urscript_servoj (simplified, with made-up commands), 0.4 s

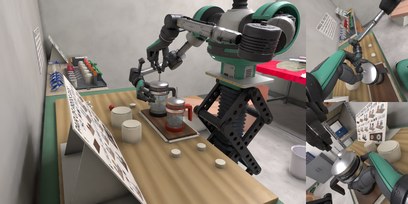R joints 23 39 -35 90 117 -65 -8, 391 -53 121, -60 72 -34, 77 64 0, 79, tips 15 -1 125, 24 95 127, 7 91 126, -10 43 56, -22 41 51. L joints 86 35 -79 114 87 -62 2, 384 -49 256, 0 0 -100, -24 97 0, 32, tips 15 -23 125, 24 -70 126, 6 -70 125, -10 -41 63, -22 -40 58. Torso joints 325. Base. Camera 799 831 466, -38 -85 -36, -92 40 1
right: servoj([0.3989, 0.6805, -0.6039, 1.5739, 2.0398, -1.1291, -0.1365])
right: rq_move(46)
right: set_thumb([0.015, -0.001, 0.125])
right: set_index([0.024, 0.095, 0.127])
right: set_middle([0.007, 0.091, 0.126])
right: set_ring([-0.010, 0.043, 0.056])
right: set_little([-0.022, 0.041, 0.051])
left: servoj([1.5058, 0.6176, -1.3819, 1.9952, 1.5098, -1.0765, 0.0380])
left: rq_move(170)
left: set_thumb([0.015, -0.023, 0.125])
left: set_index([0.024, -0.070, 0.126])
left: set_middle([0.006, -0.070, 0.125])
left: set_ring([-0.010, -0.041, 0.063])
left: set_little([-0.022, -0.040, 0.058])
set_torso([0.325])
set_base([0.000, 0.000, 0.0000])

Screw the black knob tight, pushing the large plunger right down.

right: servoj([0.3973, 0.6818, -0.6018, 1.5779, 2.0399, -1.1272, -0.1398])
right: rq_move(87)
right: set_thumb([0.018, 0.050, 0.117])
right: set_index([0.025, 0.085, 0.128])
right: set_middle([0.005, 0.072, 0.124])
right: set_ring([-0.011, 0.042, 0.056])
right: set_little([-0.021, 0.041, 0.052])
left: servoj([1.5529, 0.5173, -1.4380, 2.1664, 0.9804, -1.4191, 1.1750])
left: set_ring([-0.010, -0.041, 0.066])
left: set_little([-0.021, -0.039, 0.059])
